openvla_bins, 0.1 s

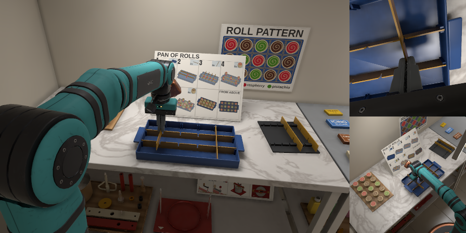R -52 44 934, -2 86 51, -99 -8 8, 2. Base. Camera 599, 2 -85 -52

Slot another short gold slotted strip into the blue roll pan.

128 129 129 128 128 128 9 128 128 128
